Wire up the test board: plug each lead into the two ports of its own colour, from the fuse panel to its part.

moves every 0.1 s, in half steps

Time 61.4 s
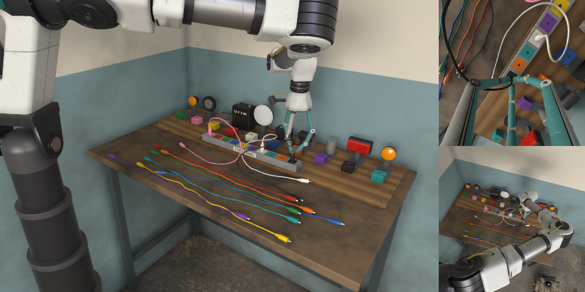C527 R561631499500600500558501582007t500490700i508505700m491505699e540520417

R498496499t500505500i495497500m504497500
Rt500501500i499500500m504498500
Rt500503499i496498498m502499499
Rt500508497i491494496m508496497
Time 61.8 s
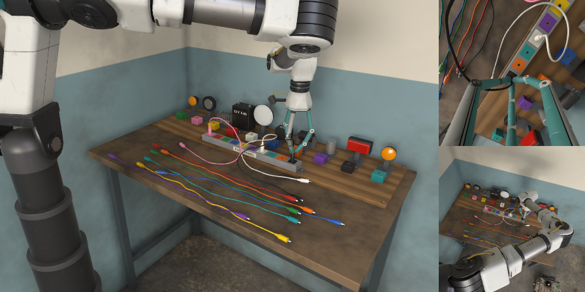C527 R561631499500600500558501582003t500492700i507504700m494503700e540520417

Rt500511496i487492494m511494495
Ri488492495
Rt500509497m510494496
Rt500508497i490493496m509495496
R497498497m508495496
R497500497t500507498m508496497
R497502497i491494497m507496497
R497506497
R497512497
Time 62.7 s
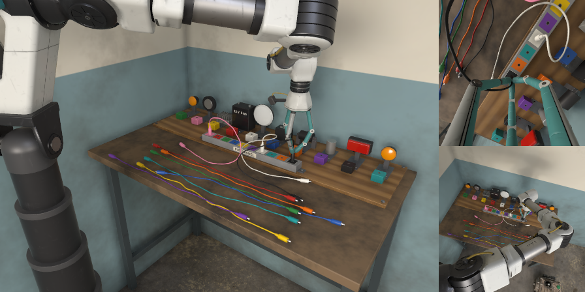C527 R561631499500600500558500582001t500493700i506505700m494503699e540520417

R498516495i490493496m508495497
R498520495t500508497m509495496
R498524495500500500500i489493495
R498526495
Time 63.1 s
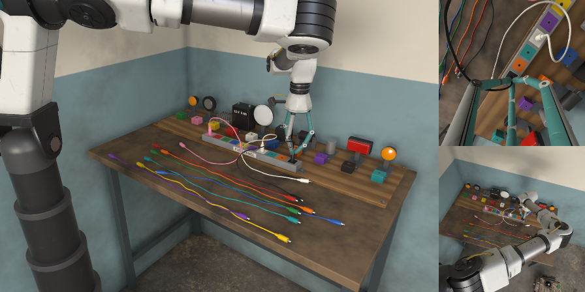C527 R561633499500600500558500582001t500493699i505504700m494503699e540520417

R497524497i490493496
R495526496
R495526496
hold
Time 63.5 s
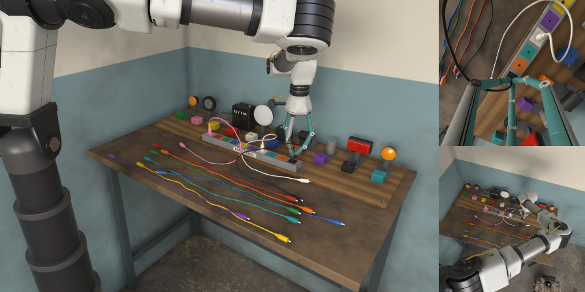C527 R561633499500600501558499582001t500492699i505504699m494503698e540521417

hold
hold
R495514496
R497508497
R496500498
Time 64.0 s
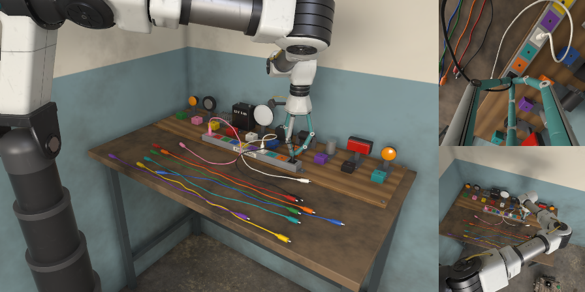C527 R561633498500600501558499582001t500492699i505505699m494503698e540521417

R496496498
R496494498
R498492499
hold
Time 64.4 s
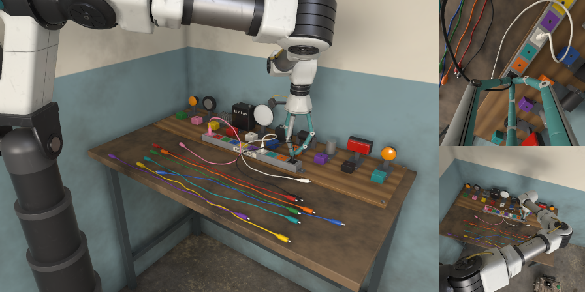C527 R561633498500600500558500582001t500492699i505505699m494504699e540521417

hold
Rt500507498i493494497m506496498
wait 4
R496494500
hold
hold
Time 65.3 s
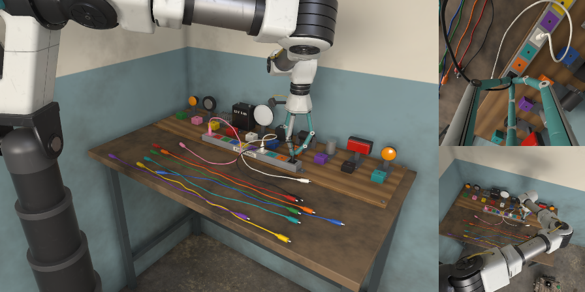C527 R561633499500600500558500582002t500492700i505504700m494503699e540520417

Rt500506498i495495497m505497498
R496496500t500499499i502499499m499501499
R494494499t500492500i509504500m492505500
R494486499t500490500i512505500m490506500
R495464496t500491500m491505501
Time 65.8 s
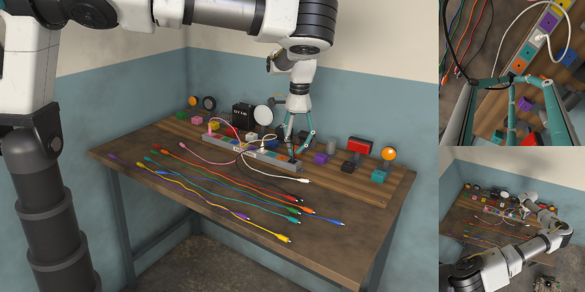C527 R561632499500600500558500582012t500486700i510506699m489506699e540520417

R497438492t500496500
R492416483498494499500t500499500i501501500m499501500
R486410472498486499500
R483424464494474499500
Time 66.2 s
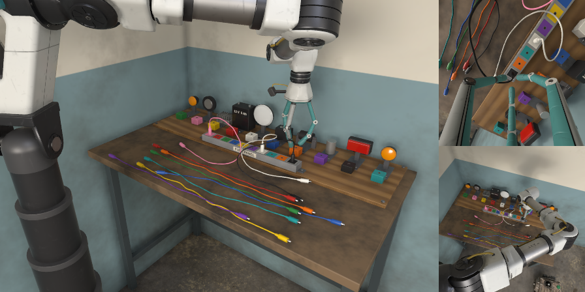C527 R560622497500600500556500583026t500480700i517510699m483510699e541515413

R481442463492462499500
R479462463489454500500
R478472460489450500500
R477478457489450500500
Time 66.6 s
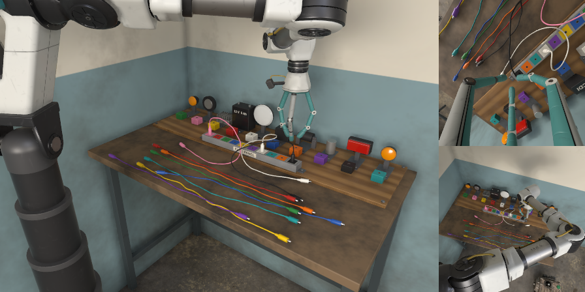C527 R558615492501600496539503592026t500480700i517510699m483510699e541511408

R477482453488450497500
R474488450488450497500
R474494450488450497500
R473500447487448499500
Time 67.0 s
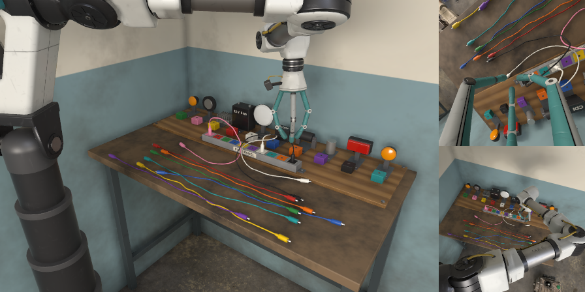C527 R555612485504599491513509599026t500480700i517510699m483510699e541507405

R473504447489448500500
R473508447489448500500
R472512449490450498500
R474518450488450497500
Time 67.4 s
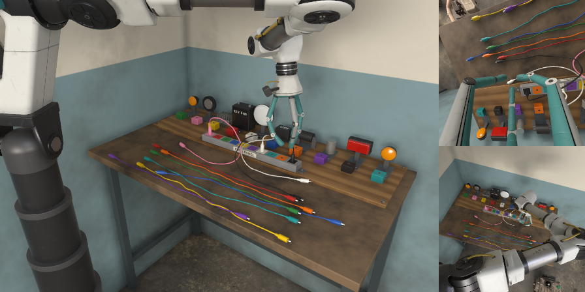C527 R551614475509599486482515597026t500480700i517510699m483510699e540504401

R474522454488450497500
R477528457489450500500
R478532460489450500500
R480536465489450500500
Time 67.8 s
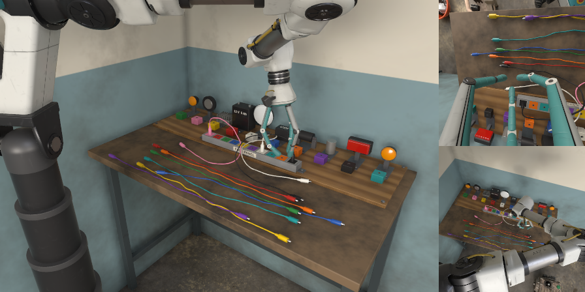C527 R548618468514598483457521588026t500480700i517510699m483510699e540502399

R481540468490448498500
R482544475490448498500
R485550478490450498500
R488556482490456498500
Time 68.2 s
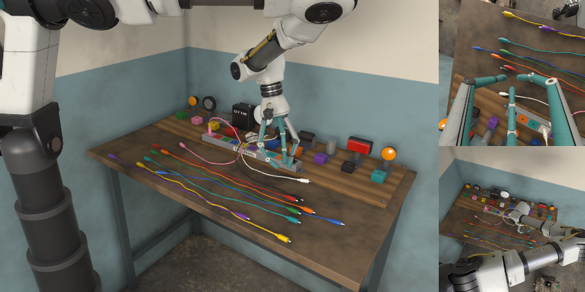C527 R546625464520596482434526571026t500480700i517510699m483510699e540504400

R490560487492466499500
R493560491494478499500
R495556496498488499500
R497538497
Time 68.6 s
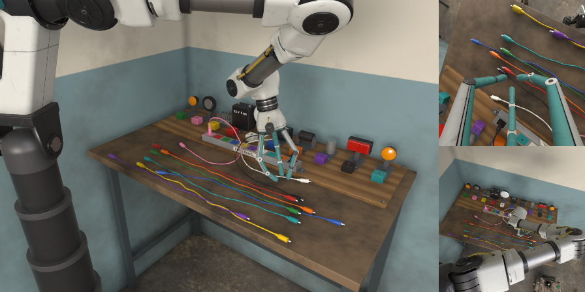C527 R545635463523596482425529559026t500480700i517510699m483510699e541509403

R497522497
hold
R496500498
hold
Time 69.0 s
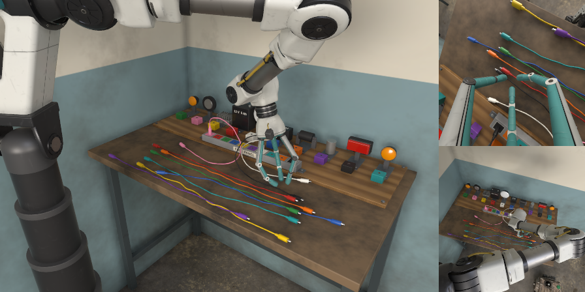C527 R545638462523596482424529558026t500480700i517510699m483510699e541511404

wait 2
R508508491t500503500i498499500m502499500
R519518480t500505498i494497498m505497498
R526530474t500517494i479488492m521488492
R528532475498500499500t500501500i499499500m500499500
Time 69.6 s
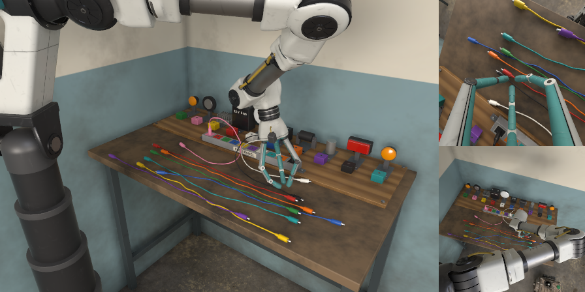C527 R548640460523596482424529559008t500488697i508505697m491505697e541511404

R522532479t500511497i487492495m513492495
R515528485t500493503i508505504m492505504
R507522490
R502516494
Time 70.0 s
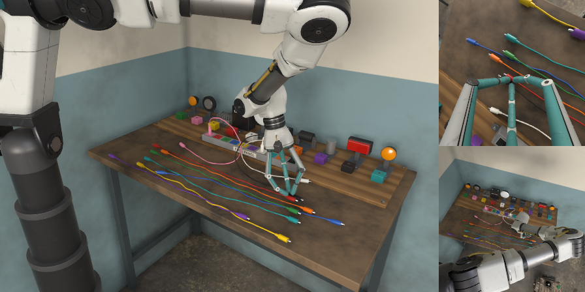C527 R551645458523596482424529558006t500489698i508504698m492504697e540513404

R499514497
R499514497
R500510496
R503508493
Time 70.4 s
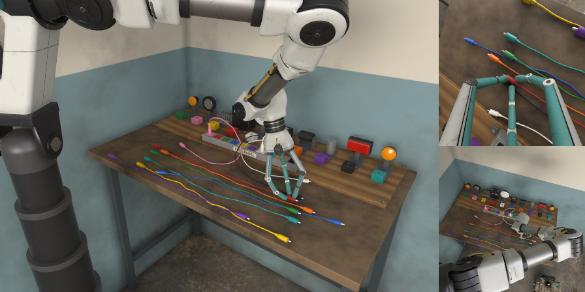C527 R551647458523595482424530558017t500485699i513507700m487508699e540514405

R506508492
R508508491t500499501
R506508492
Rt500500501
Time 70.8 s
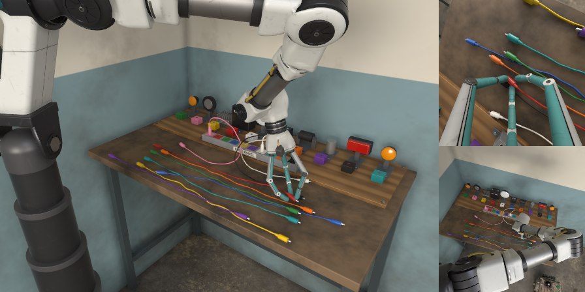C527 R552648457524595481424530558018t500484699i513507700m487508699e540514405

hold
Rt500501501
hold
hold
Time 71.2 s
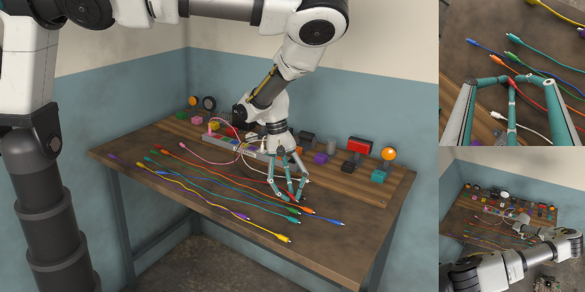C527 R553648457524595482424530558018t500484700i513507700m487508699e540514404

hold
R495506496497500497500t500501500i499499500m501499500
R495506496492500492500i495498500m504497500
hold
